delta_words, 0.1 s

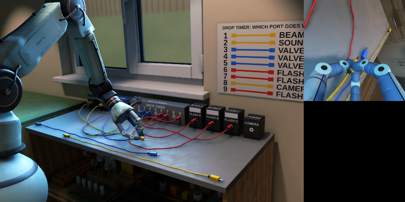R -70 430 1090, 60 65 -47, -28 -38 -88, 3, tips 0 -10 146, 3 2 142, -12 10 146. Base. Camera 484, -2 27 96, 100 6 0

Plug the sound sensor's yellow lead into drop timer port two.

R left 9 up 21 away 26 tipnear 1 ccw 9 close 3t500513493i492495494m518487488 B500500500
